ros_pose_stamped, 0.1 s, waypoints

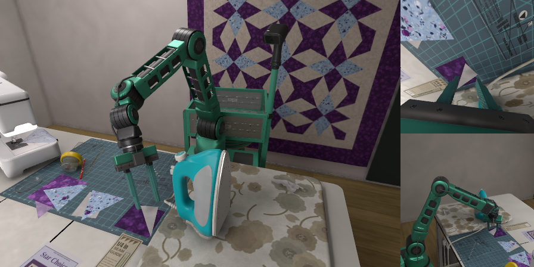R 847 -158 43, 33 32 -89, -71 71 -1, 52. Camera 1387 133 575, -87 -19 -45, -21 98 -1
pose: {position: {x: 0.8467, y: -0.1582, z: 0.0426}, orientation: {x: -0.373, y: 0.898, z: 0.086, w: 0.218}}
gripper: {position: 0.0515}

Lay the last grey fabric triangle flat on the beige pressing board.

pose: {position: {x: 0.8500, y: -0.1552, z: 0.0327}, orientation: {x: -0.373, y: 0.898, z: 0.086, w: 0.218}}
